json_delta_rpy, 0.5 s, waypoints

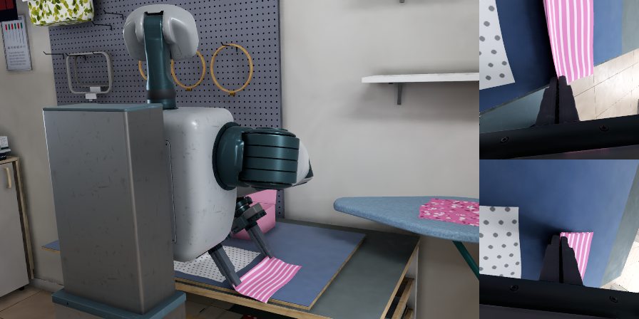R 589 32 36, -1 -58 -82, -1 -81 58, 2. L 368 34 36, -1 -57 -82, -1 -82 57, 2. Base. Camera -723 -638 657, 85 50 -20, 50 -87 -4

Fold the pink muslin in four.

{"right": {"position": {"x": 0.4, "y": 4.1, "z": 4.0}, "rotation": {"roll": 0.4, "pitch": -0.1, "yaw": 0.0}, "grip": 0.16}, "left": {"position": {"x": -0.3, "y": 4.1, "z": 4.4}, "grip": 0.16}, "base": {"forward": 0.0, "left": -0.1, "turn_left": 0.0}}
